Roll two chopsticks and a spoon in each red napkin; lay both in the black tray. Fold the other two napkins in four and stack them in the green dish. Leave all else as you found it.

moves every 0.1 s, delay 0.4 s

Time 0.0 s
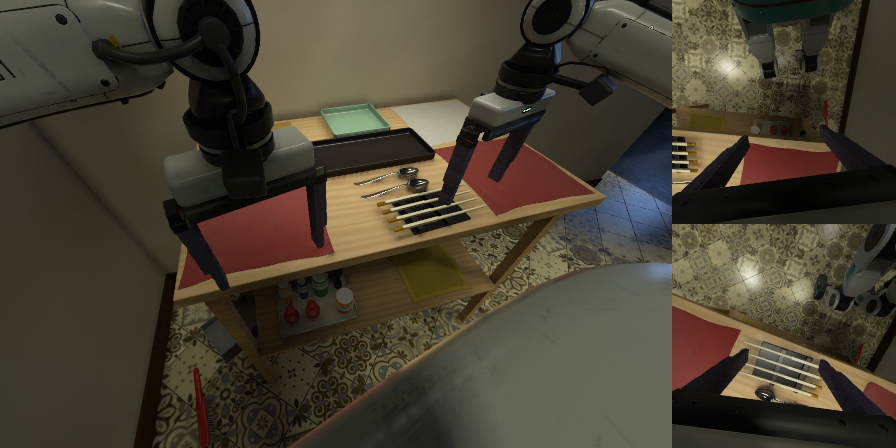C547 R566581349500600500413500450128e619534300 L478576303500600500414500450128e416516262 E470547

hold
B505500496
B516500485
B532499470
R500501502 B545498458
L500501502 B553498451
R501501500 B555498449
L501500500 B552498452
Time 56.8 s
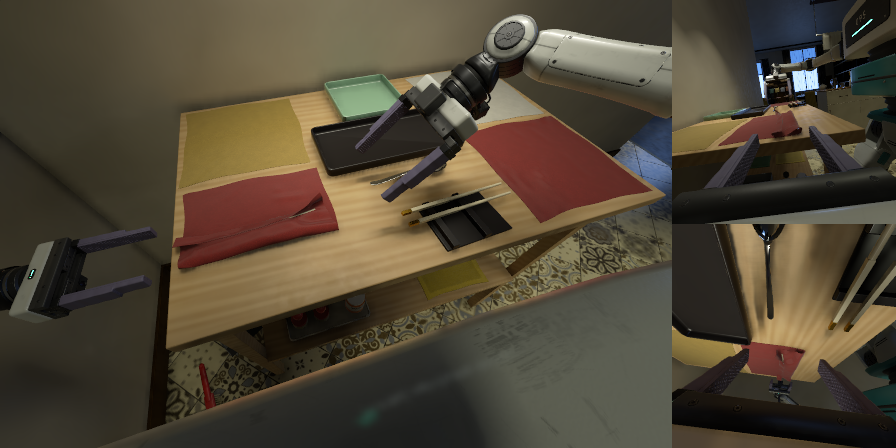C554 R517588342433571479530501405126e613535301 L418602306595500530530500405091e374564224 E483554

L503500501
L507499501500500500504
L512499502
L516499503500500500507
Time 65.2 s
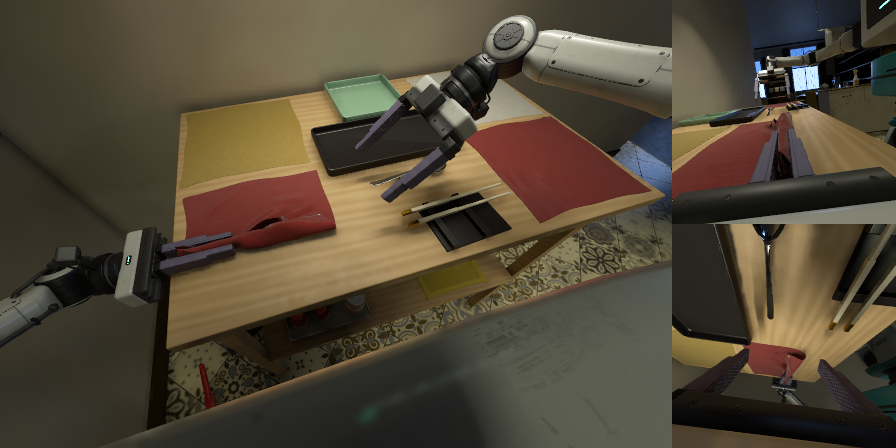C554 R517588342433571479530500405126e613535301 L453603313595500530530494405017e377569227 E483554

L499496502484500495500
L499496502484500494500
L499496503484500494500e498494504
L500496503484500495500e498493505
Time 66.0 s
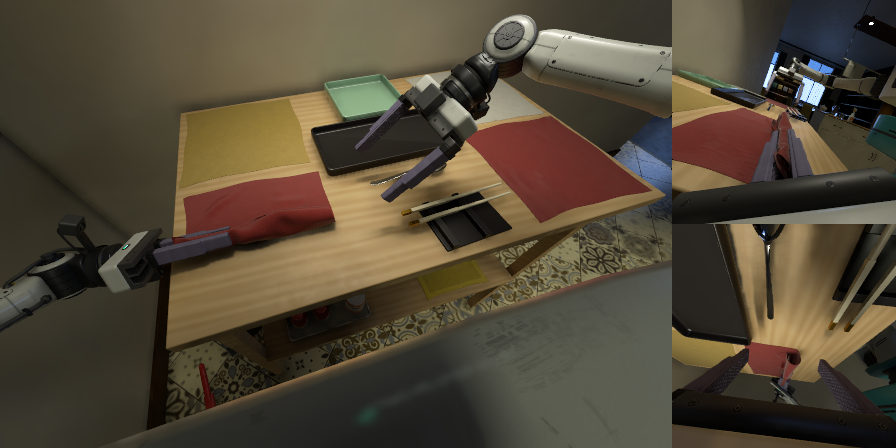C554 R517588342433571479530500405126e613535301 L452599315595500530525445420016e375564229 E483554

L500498503484500494500
L500499502484500494500
L499499502484500495500
L499499502484500495500
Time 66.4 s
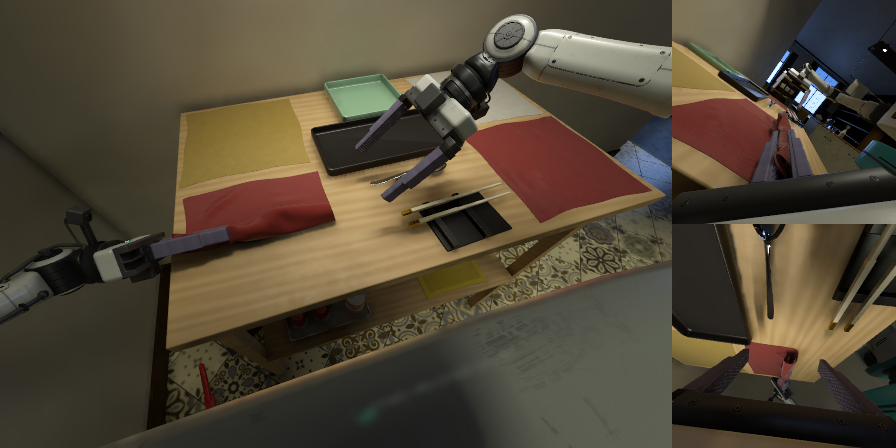C554 R517588342433571479530500405126e613535301 L452598316595501530520425437016e375562231 E483554

L499499503484500495500
L499500503484500495500
L499500502484500495500e500495506
L499501502483500495500
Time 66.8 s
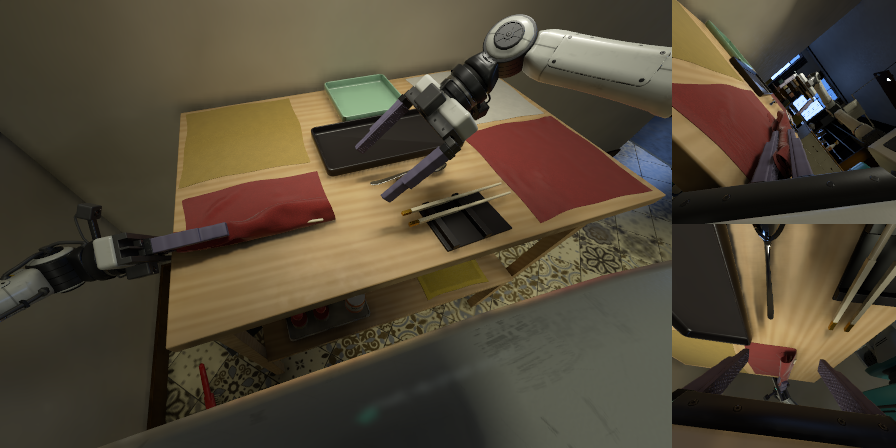C554 R517588342433571479530500405126e613535301 L451598317595500530513411457015e375562232 E483554

L499501503484500495500
L500501502484500495500
L500501502486500495500
L500500501492500497500
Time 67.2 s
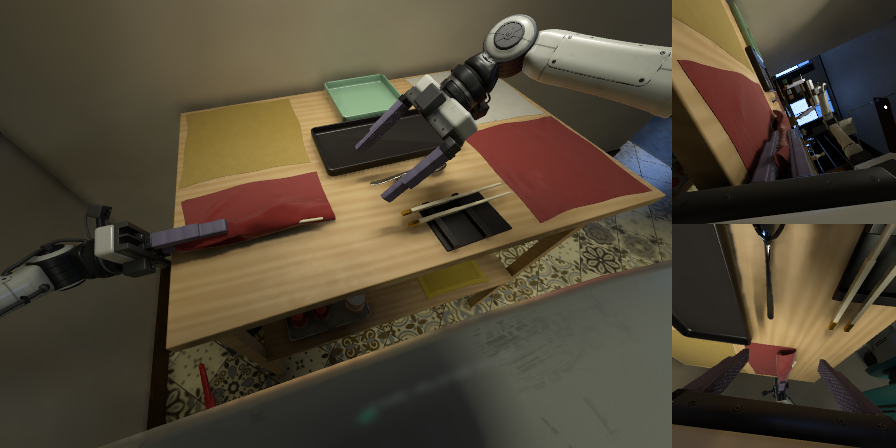C554 R517588342433571479530500405126e613535301 L451598318595500530506402481015e375560234 E483554

hold
hold
hold
hold
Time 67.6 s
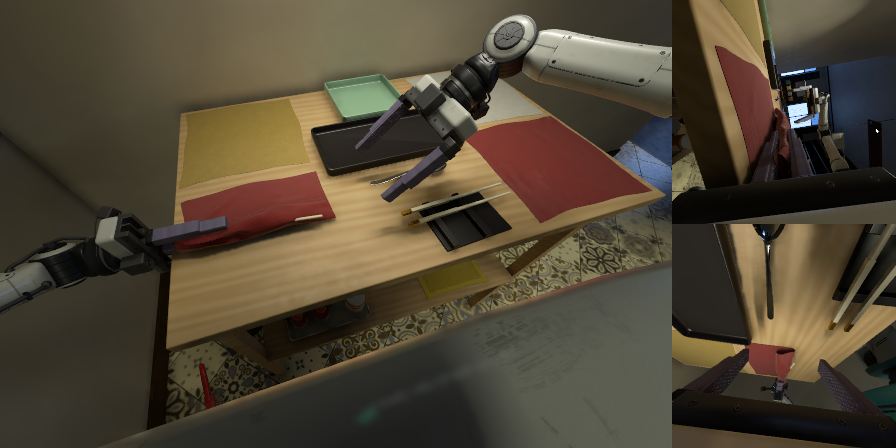C554 R517588342433571479530500405126e613535301 L451598319596500530500400500015e376560236 E483554

L499500501493500498500
L499500502486499495500
L499499503484499494500
L499499503484500495500
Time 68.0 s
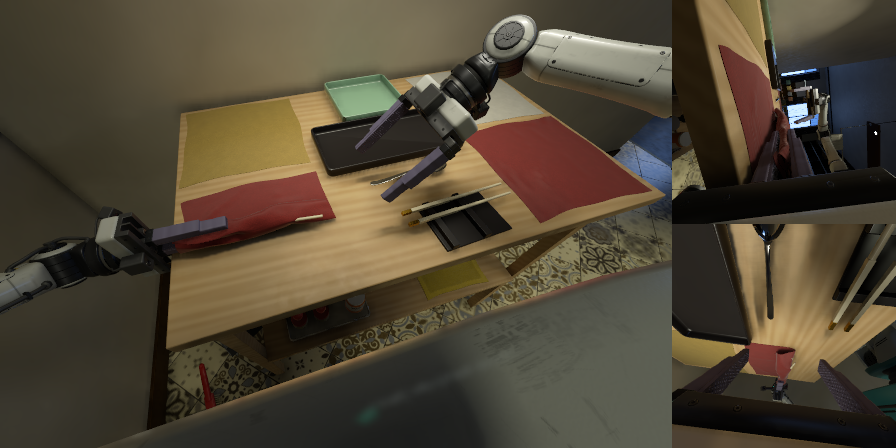C554 R517588342433571479530500405126e613535301 L451598319595500530500400500015e376559235 E483554

L499499503484500495500
L500499503484500495500
L500500502483500495500
L499500502483500495500e500493506
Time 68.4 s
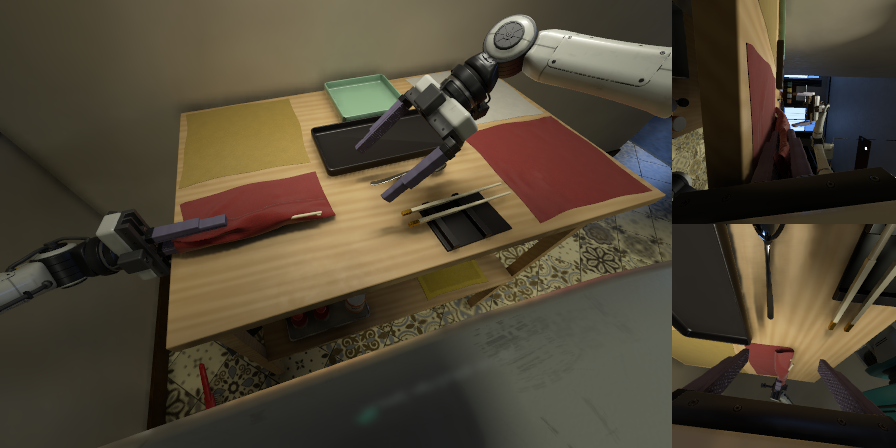C554 R517588342433571479530500405126e613535301 L450598320595500530493403522015e376559236 E483554

L499500503484500494500
L499500503484500494500
L500501502484500495500
L499501502484500495500
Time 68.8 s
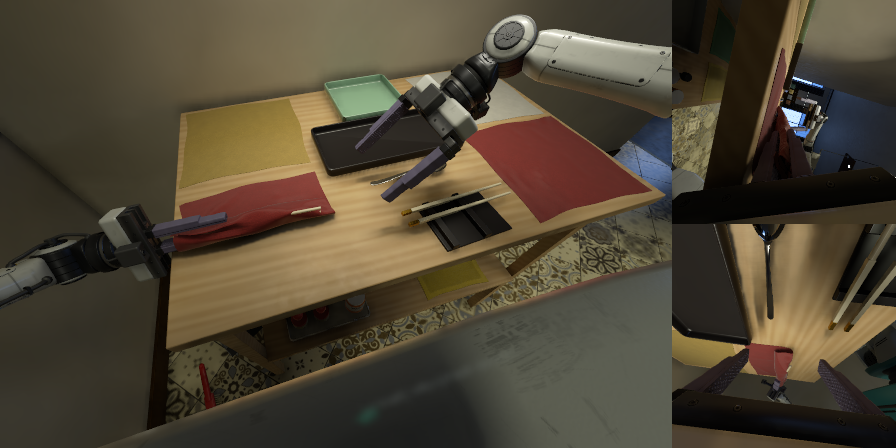C554 R517588342433571479530500405126e613535301 L450598321595500531485413546015e376557238 E483554

L499501502484500495500
L499501502484500495500
L499502502484500495500
L500503503483500494500
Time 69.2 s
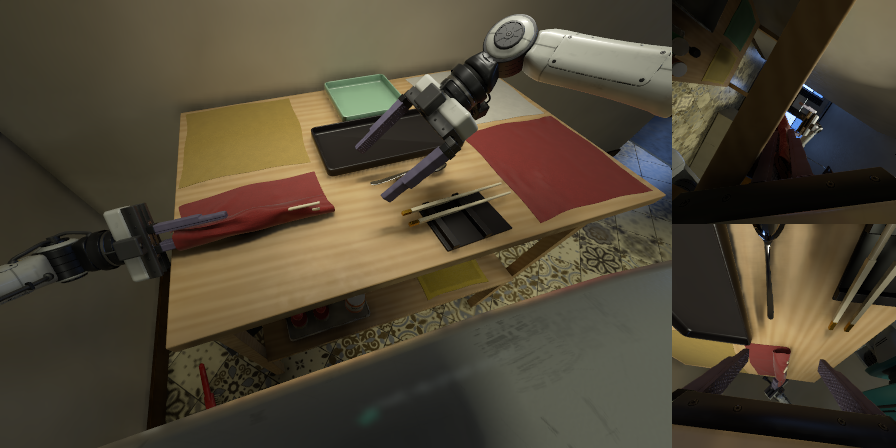C554 R517588342433571479530500405126e613535301 L450598322595500531480425564015e376556240 E483554

L500502503483500494500
L499502502484500495500
L499503502484500495500
L499503503484500495500
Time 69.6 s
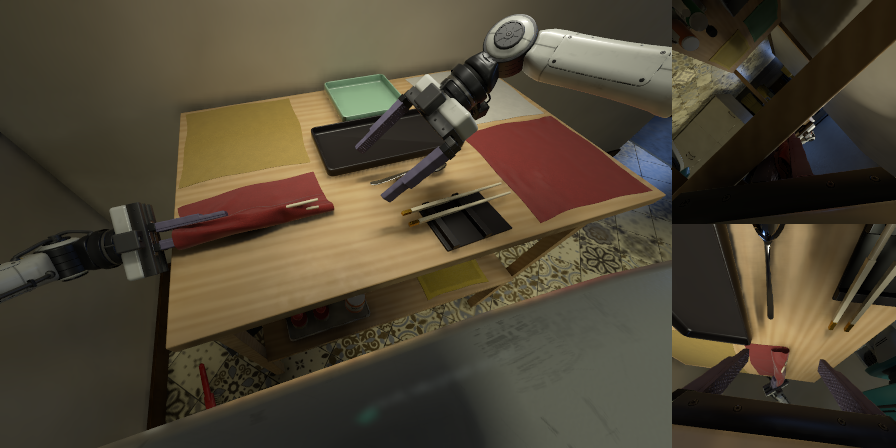C554 R517588342433571479530500405126e613535301 L449599323595500531474448582015e377555242 E483554

L499504503484500495500
L499505502484500495500e503497507
L500505502483501495500
L500504502484501496500
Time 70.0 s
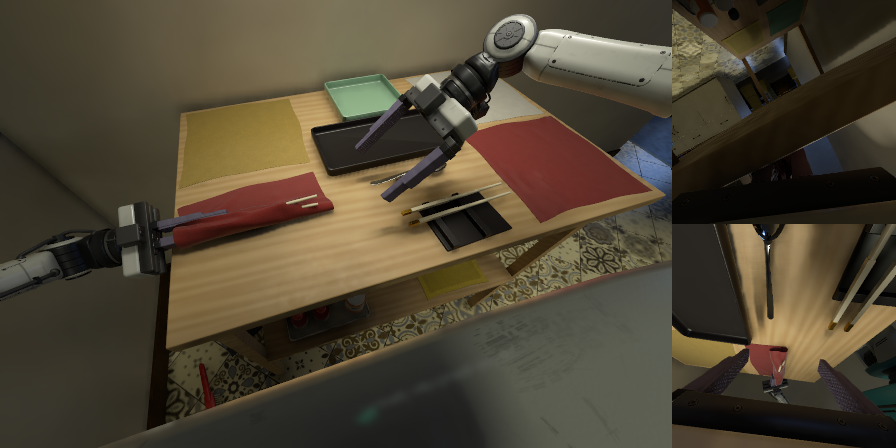C554 R517588342433571479530500405126e613535301 L449600324595500531471472591015e378555244 E483554

L500502501490500498500
L499501500
hold
hold
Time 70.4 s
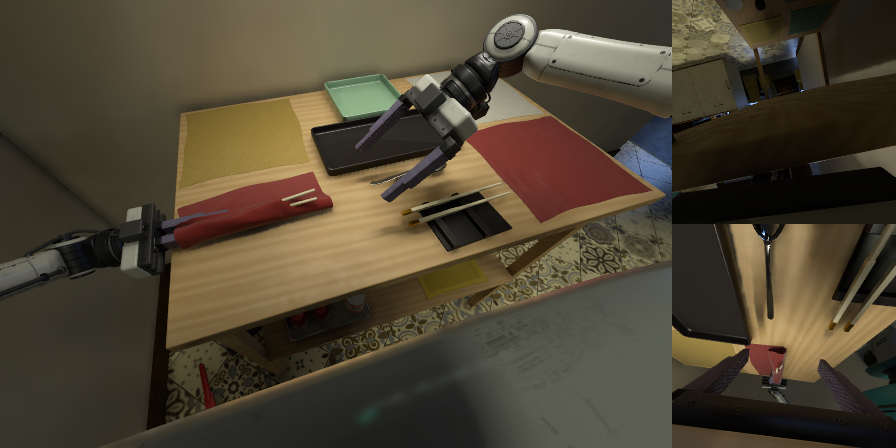C554 R517588342433571479530500405126e613535301 L449602325595499530470498595015e380555247 E483554

L500501500
hold
hold
hold
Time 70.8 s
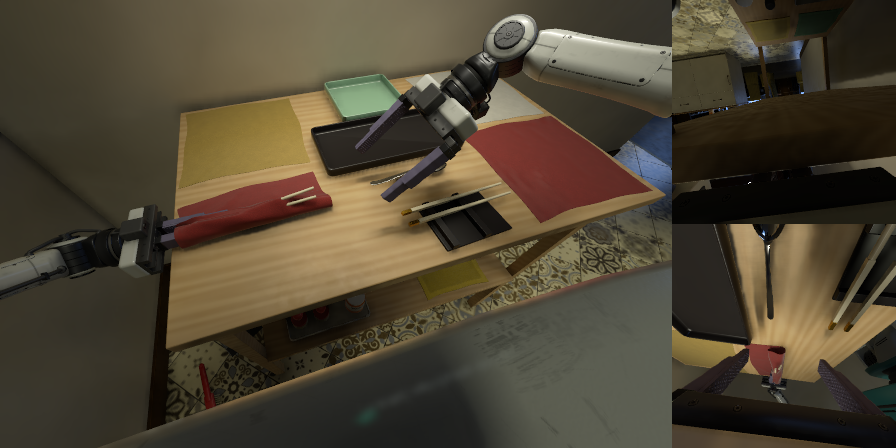C554 R517588342433571479530500405126e613535301 L448602325595500530470500595015e379555247 E483554

L500501502500500501510
L500502503500500501516
L499502504
L499501504
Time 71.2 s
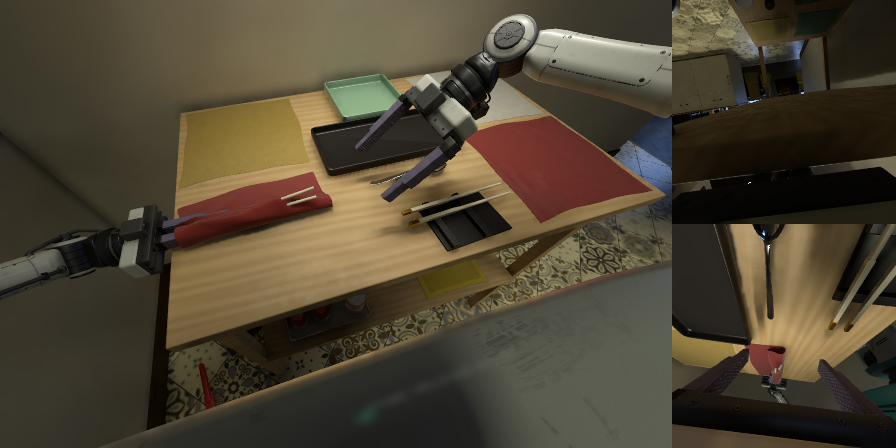C554 R517588342433571479530500405126e613535301 L449602325595500530470500595015e380555247 E483554

L500499503
hold
hold
hold
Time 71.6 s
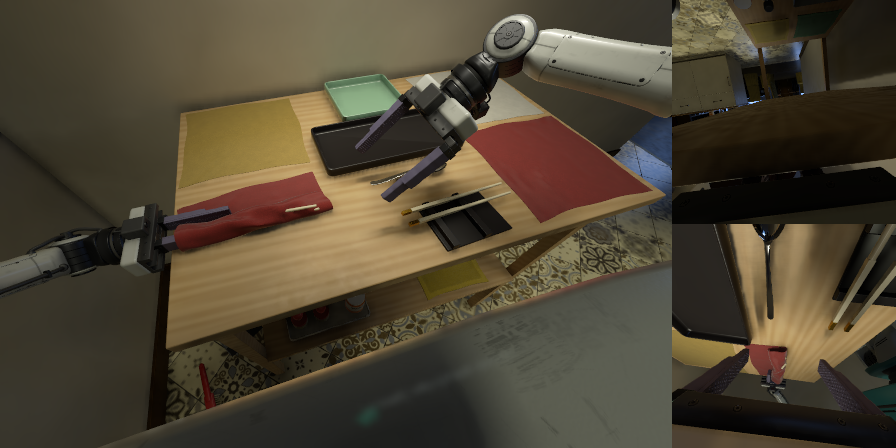C554 R517588342433571479530500405126e613535301 L448603327595500530470500595031e380555248 E483554

hold
L497500499
L494500498
L489500497
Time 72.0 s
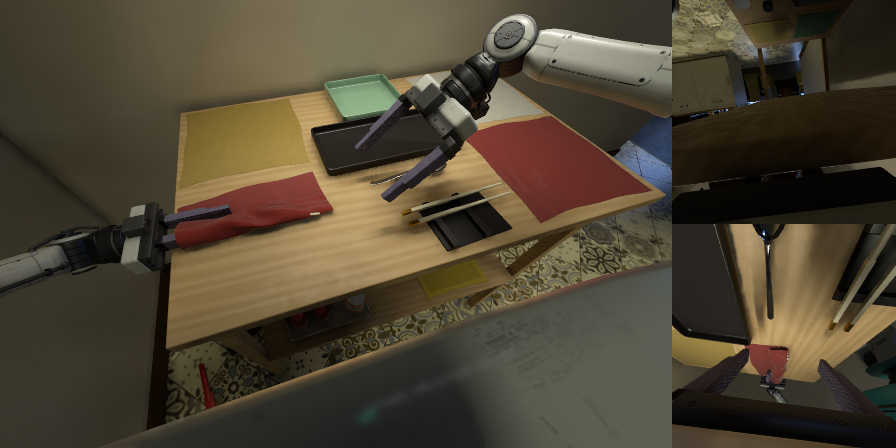C554 R517588342433571479530500405126e613535301 L448602327595501530470500595031e380555248 E483554

L485500496
L482499495
L482499494
L482499494
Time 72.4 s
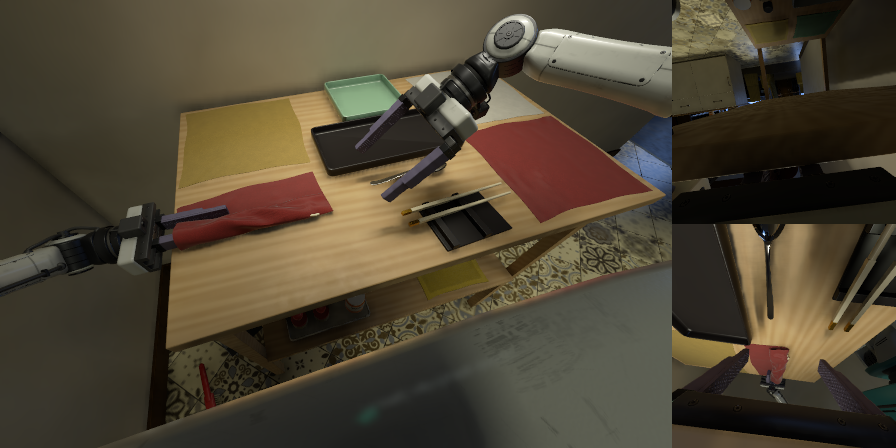C554 R517587342433571479530500405126e613535301 L446602326595500530470500595031e380555248 E483554

L482500494
L482500494
L482500494
L482499494
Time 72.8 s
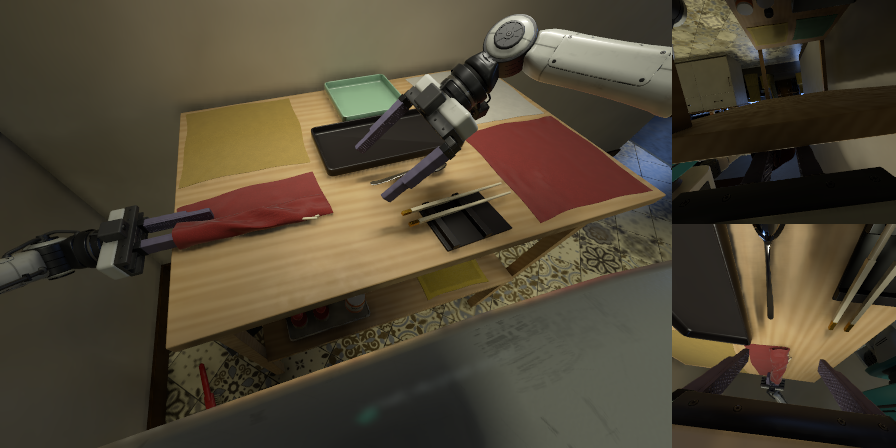C554 R517588342433571479530500405126e613535301 L439602324595501530470500595031e379555246 E483554

L483499494
L483500494
L482500494
L482500494
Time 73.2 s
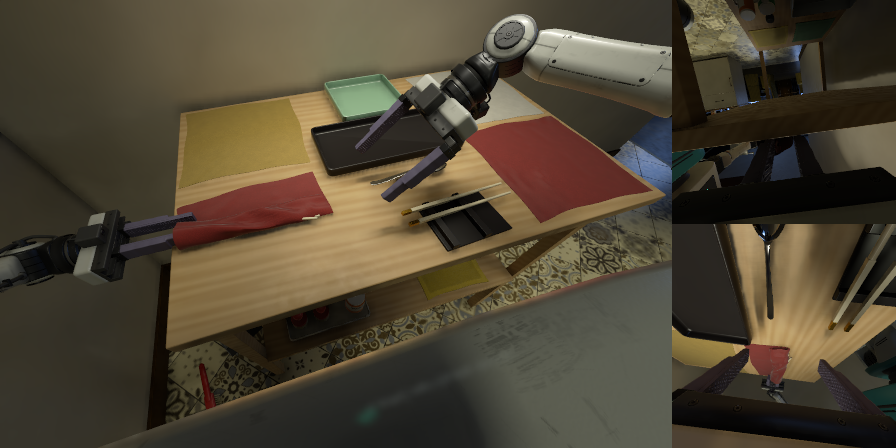C554 R517588342433571479530500405126e613535301 L431602322595501530470500595031e378555244 E483554

L484500495501500500500
L489500496
L493499498
hold
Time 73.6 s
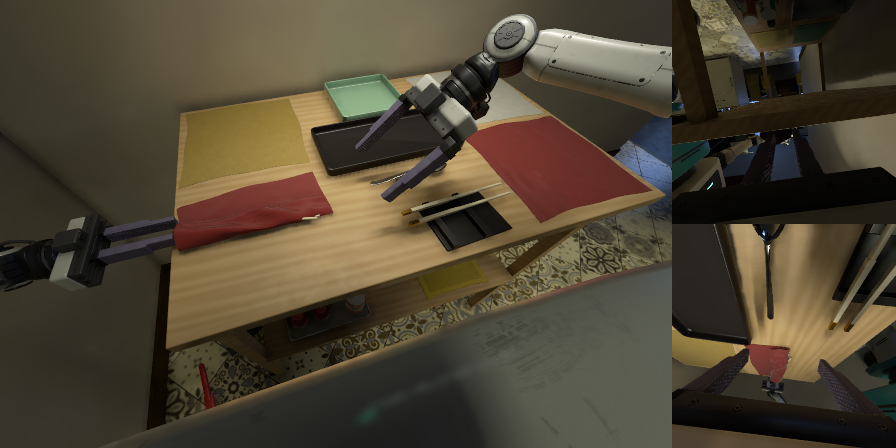C554 R517588342433571479530500405126e613535301 L423602319595501530470500595031e377555242 E483554

L499500500
hold
hold
L501500499520500506500e500499502
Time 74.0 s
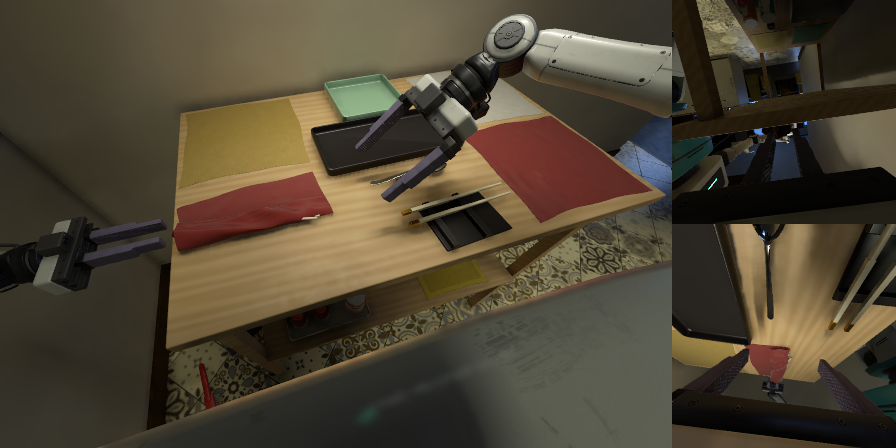C554 R517588342433571479530500405126e613535301 L419602318595500530470499595031e377556242 E483554

L501501499541501512500
L501500500549501515500
L500500500550500516500
L500500500550499516500
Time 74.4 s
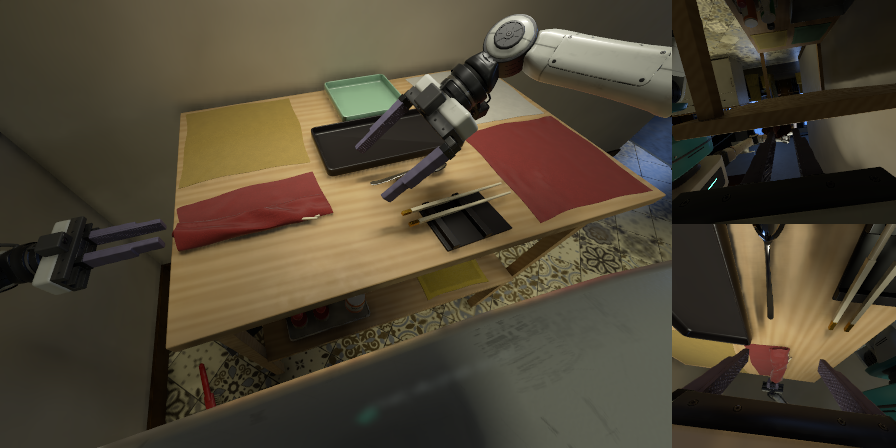C554 R517588342433571479530500405126e613535301 L419602318595500530470496595031e377556242 E483554

L500500500550500515500
L500500500550500515500
L500500500550500515500e500503498
L500500500550500515500
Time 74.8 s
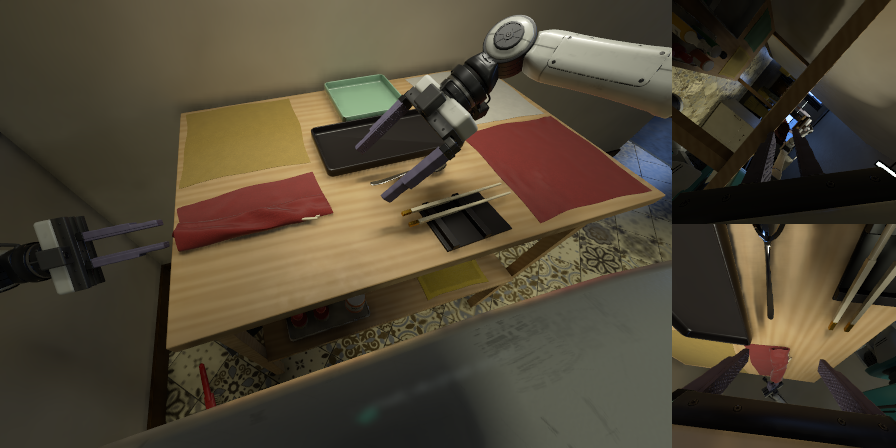C554 R517588342433571479530500405126e613535301 L419602317595500530482421559031e377558240 E483554

L500500501550500516500
L500500500549500516500
L500500500550500515500
L500500500550500515500e501504497
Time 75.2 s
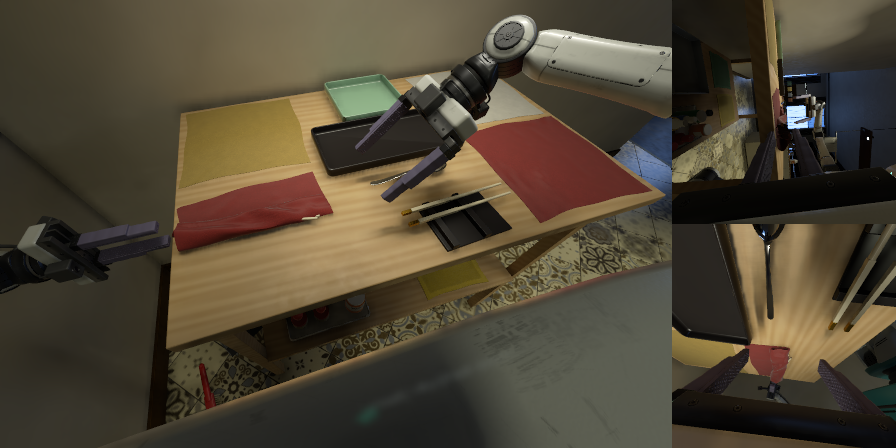C554 R517588342433571479530500405126e613535301 L419602317595500530504401489031e377560239 E483554

L500501500550500515500
L500499500550500516500
L500500500546500515500
L499500500529500509500
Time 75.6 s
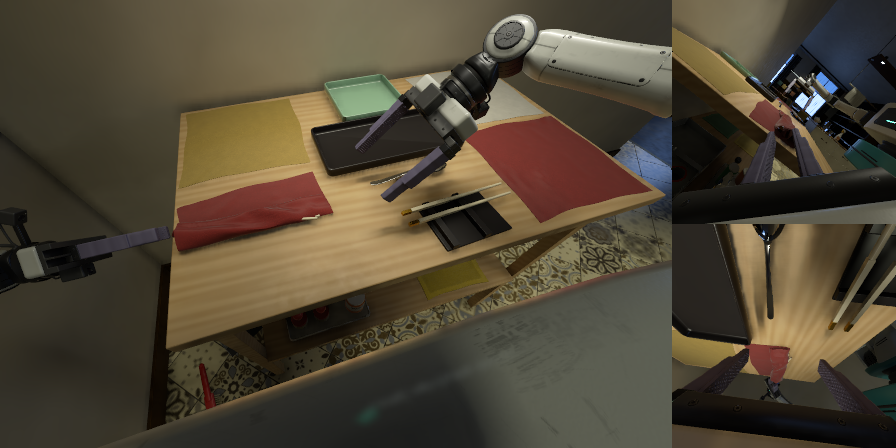C554 R517588342433571479530500405126e613535301 L419602317595500530524438425031e378563237 E483554

hold
L500500500502500500500
hold
hold
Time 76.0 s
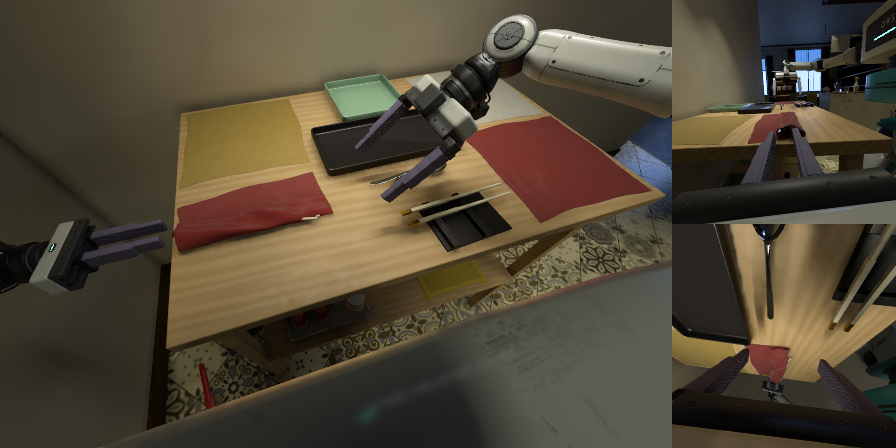C554 R517588342433571479530500405126e613535301 L419602317595500530530498405031e378565236 E483554

L503500499499500500517
L507500499499500500540
L511500498500500500540
L515499498500500500540
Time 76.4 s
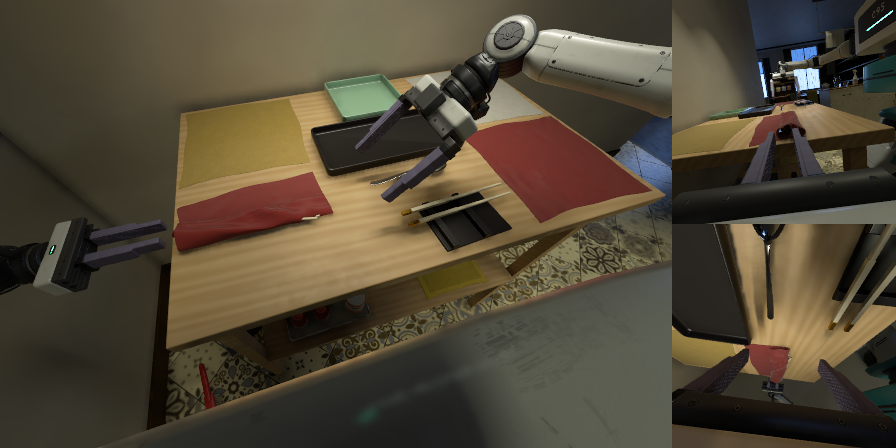C554 R517588342433571479530500405126e613535301 L419602317595500530530500405031e378565236 E483554

L517499501500500500532e497496497
L518500504
L518501505
L519501506
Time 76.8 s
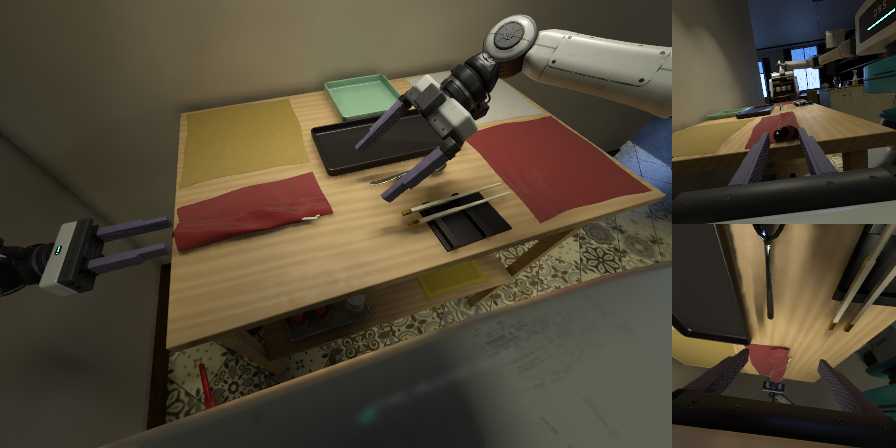C554 R517588342433571479530500405126e613535301 L423602317595500530530500405071e377565233 E483554

L519500506
L519500506
L518500505
L518500505
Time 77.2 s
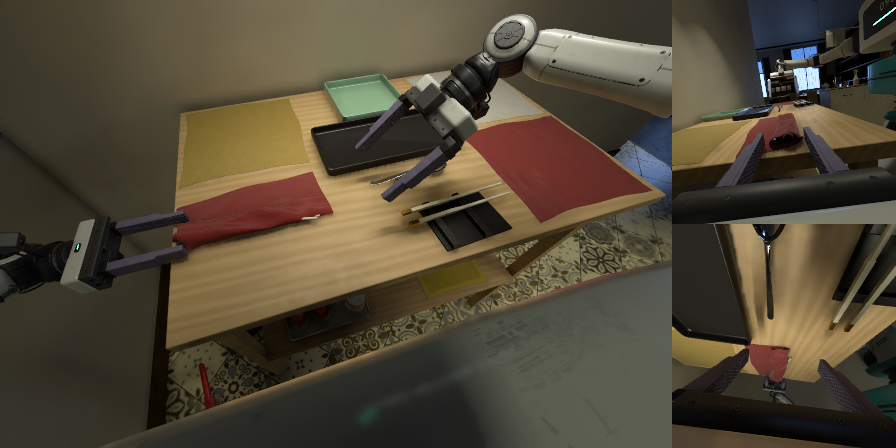C554 R517588342433571479530500405126e613535301 L431602319595500530530500405084e377564234 E483554

L518500506
L518501506
L518501505
L516500505
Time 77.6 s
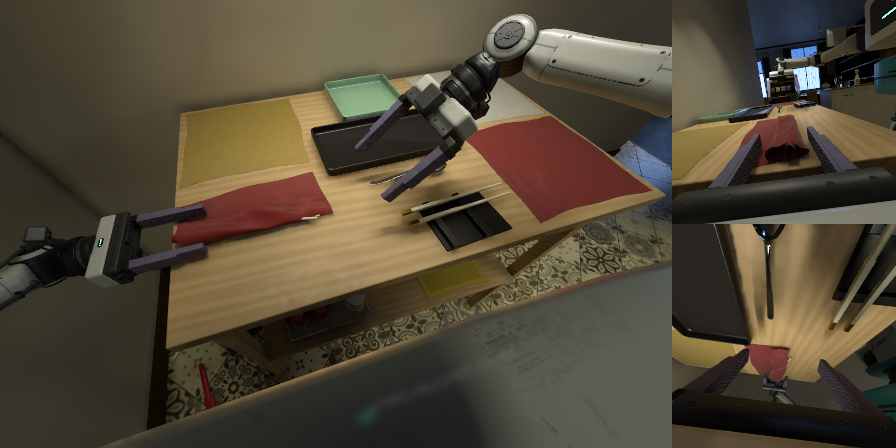C554 R517588342433571479530500405126e613535301 L440602321595500530530500405084e378566235 E483554

L512500504
L508500502
hold
L501500501
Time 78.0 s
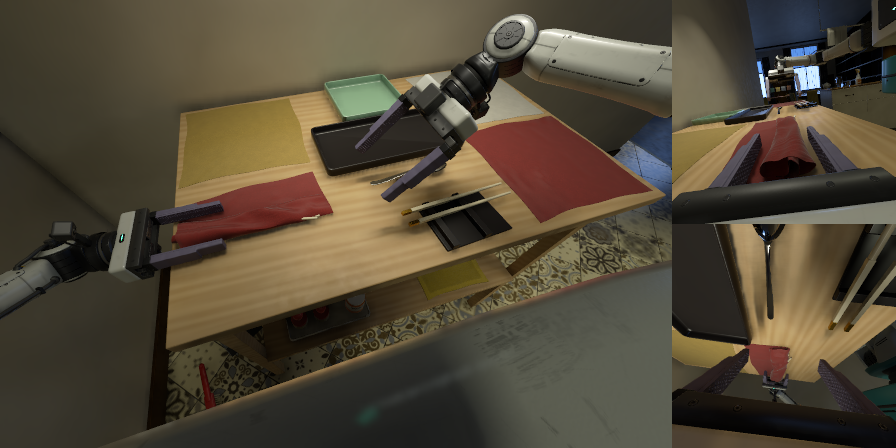C554 R517588342433571479530500405126e613535301 L447602324595500530530500405084e379567237 E483554

hold
hold
L499500499500500500495
L499501499
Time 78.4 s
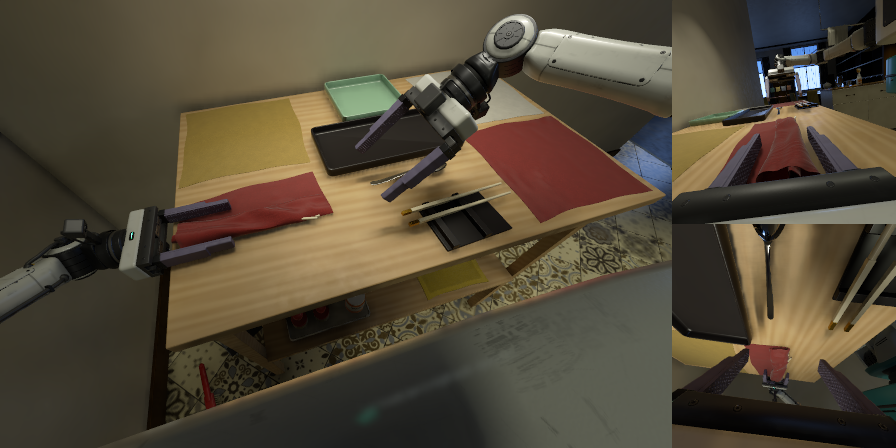C554 R517588342433571479530500405126e613535301 L449602324595500530530500405084e380567238 E483554

L499501499500500500495
L500501500500500500495
L500500500500500500495
hold
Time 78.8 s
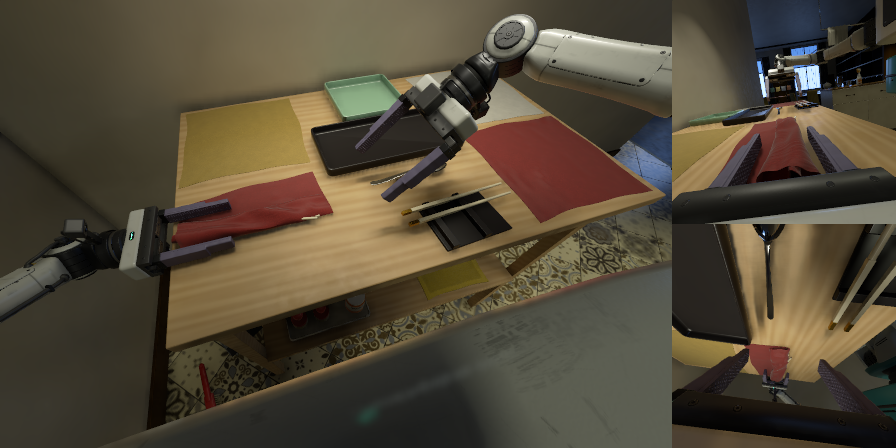C554 R517588342433571479530500405126e613535301 L449602324595500530530500405084e380567238 E483554

L500500500500500500495
L500500500500500500495
hold
L500500500500500500495
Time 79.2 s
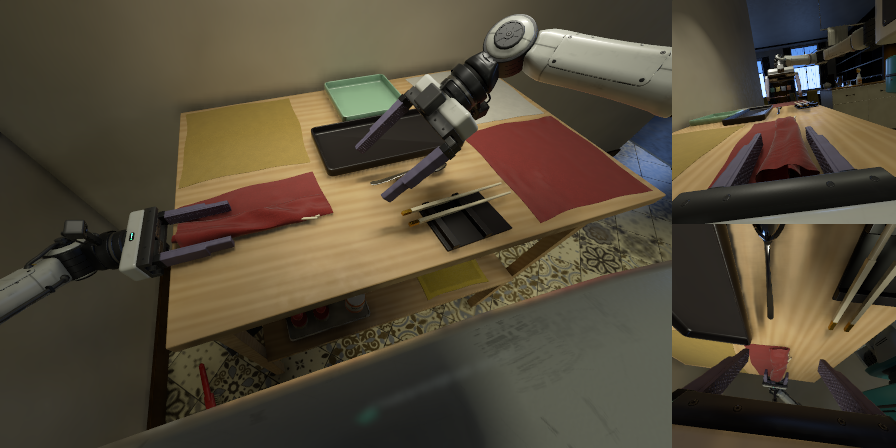C554 R517588342433571479530500405126e613535301 L449602324595500530530500405075e380567237 E483554

hold
L500500500500500500495
hold
L500500500500500500495
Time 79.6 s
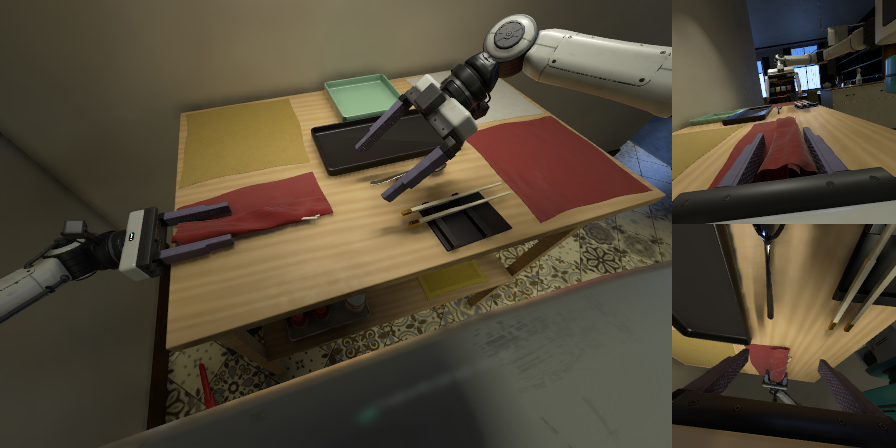C554 R517588342433571479530500405126e613535301 L449602324595500530530500405065e380568237 E483554

hold
L500500500500500500495
hold
L500500500500500500497
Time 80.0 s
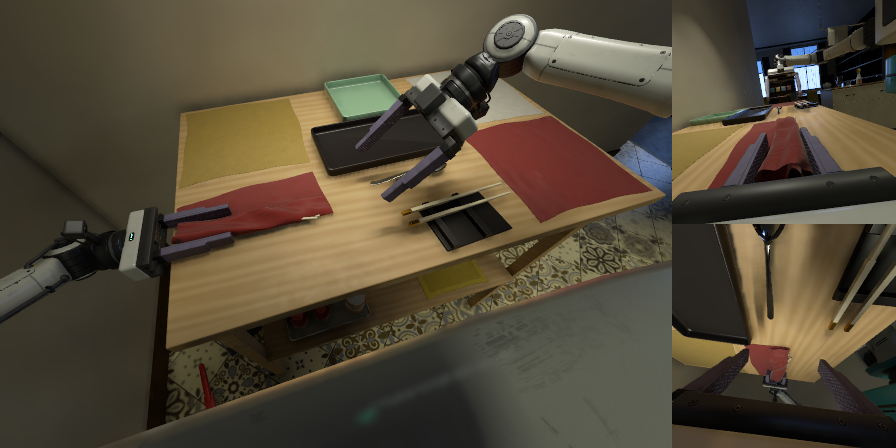C554 R517588342433571479530500405126e613535301 L449602324595500530530500405055e380568237 E483554

hold
L500500500500500500495
hold
L500500500500500500496
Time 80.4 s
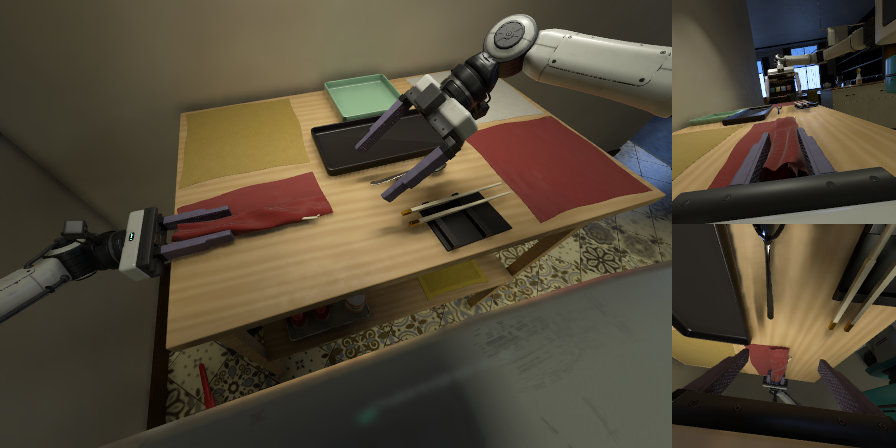C554 R517588342433571479530500405126e613535301 L449602324595500530530500405047e380568237 E483554

hold
hold
hold
L500500500500500500495
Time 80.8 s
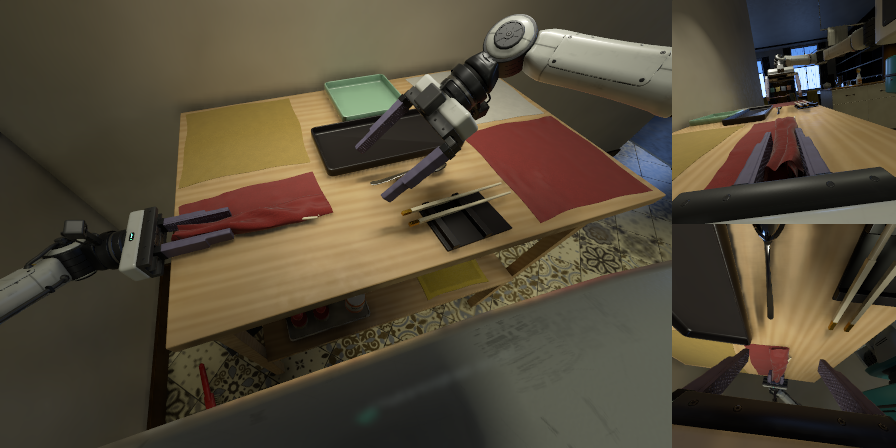C554 R517588342433571479530500405126e613535301 L449602324595500530530500405038e380568237 E483554

hold
L500500500500500500495
hold
L500500500500500500495
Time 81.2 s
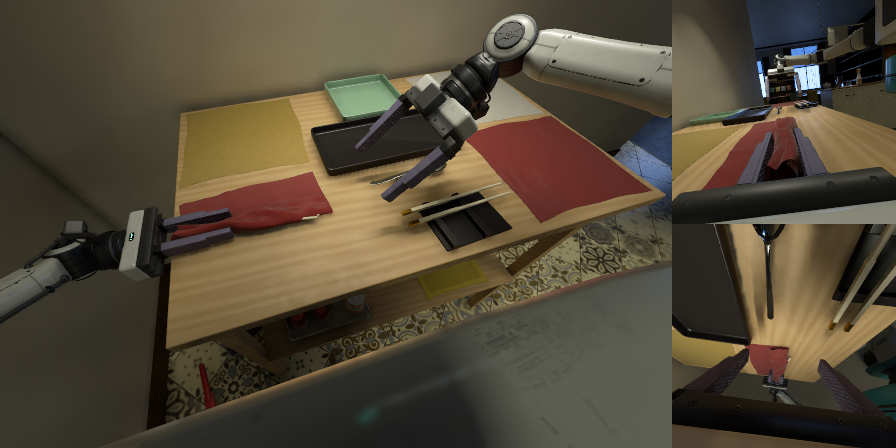C554 R517588342433571479530500405126e613535301 L449602324595500530530500405033e380567237 E483554

hold
L500501500500500500495
hold
L500501500500500500495
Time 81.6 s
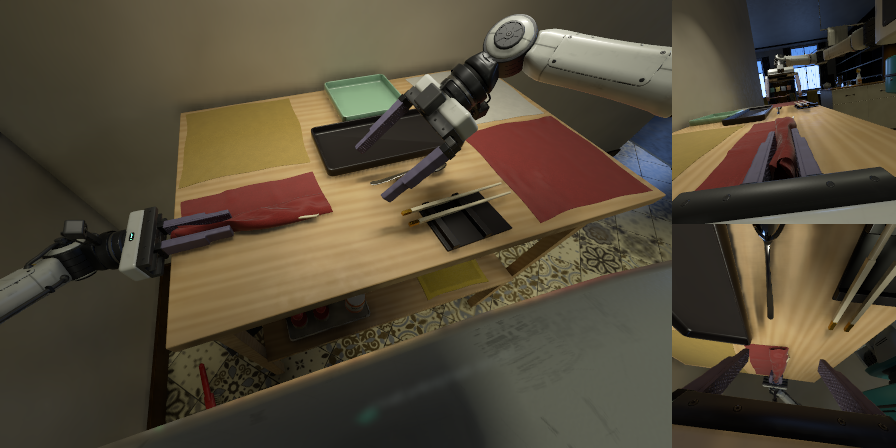C554 R517588342433571479530500405126e613535301 L449602324595500530530500405025e380567237 E483554

hold
L500500500500500500495
Le499496502
hold
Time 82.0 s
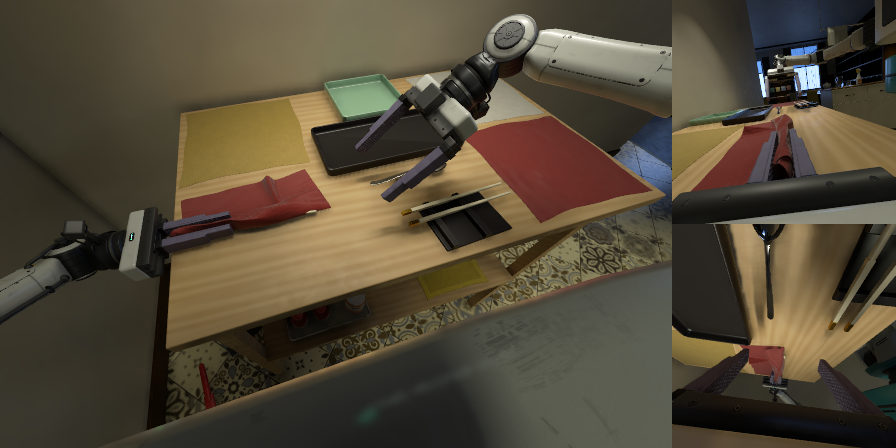C554 R517588342433571479530500405126e613535301 L449602324595500530530500405018e380568237 E483554

hold
L500500500500500500495
hold
L500500500500500500504
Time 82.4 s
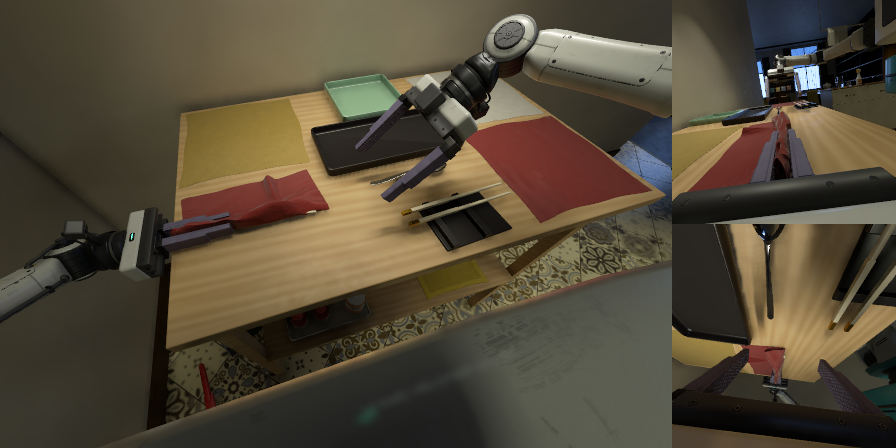C554 R517588342433571479530500405126e613535301 L449602324595500530530500405017e380567238 E483554

L500500500499500500500
L500499501493500499500
L499498503486500498504
L499497502483502498504
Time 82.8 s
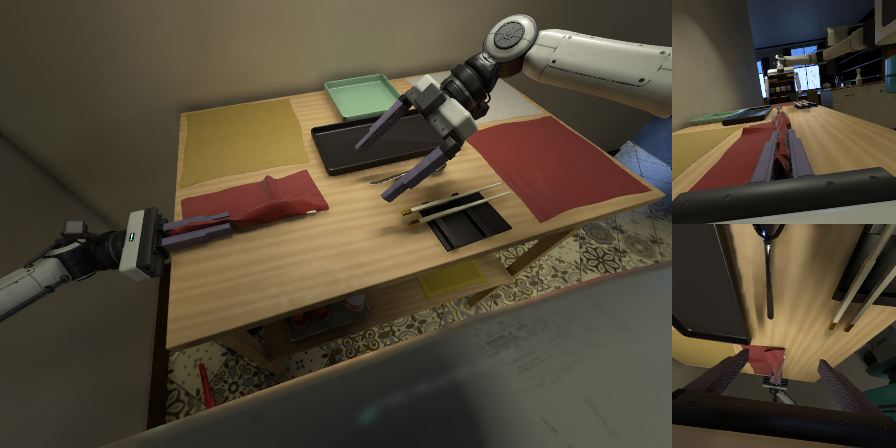C554 R517588342433571479530500405126e613535301 L449602324595500530530500405016e380567238 E483554

L500496502483501498500
L500496501484499497500
L499497501484499497500
L500497501484500496500
